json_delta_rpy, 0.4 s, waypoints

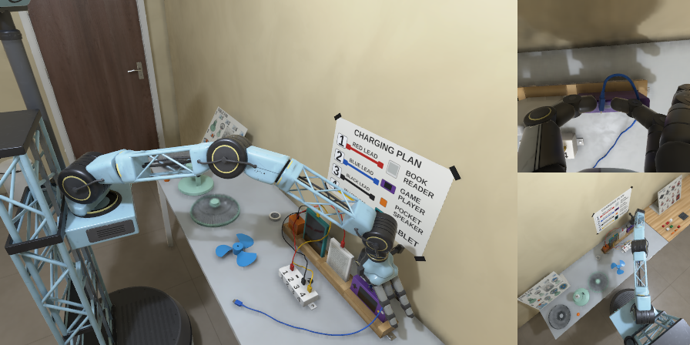R 844 -558 105, 23 4 -97, -3 -100 -5, 21, tips 0 -23 158, 30 122 159, 0 21 160, -30 125 157. Base. Camera 206 -1011 940, 36 78 -52, 91 -41 2

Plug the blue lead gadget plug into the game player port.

{"arm": {"position": {"x": 2.6, "y": 1.0, "z": -4.0}, "grip": 0.08, "thumb": {"thumb_x": 0.0, "thumb_y": 2.5, "thumb_z": -1.5}, "index": {"index_x": 0.0, "index_y": 1.3, "index_z": -1.7}, "middle": {"middle_x": 0.0, "middle_y": -4.4, "middle_z": -1.4}, "ring": {"ring_x": 0.0, "ring_y": -0.3, "ring_z": 0.8}}, "base": {"forward": 0.0, "left": -0.1, "turn_left": 0.0}}
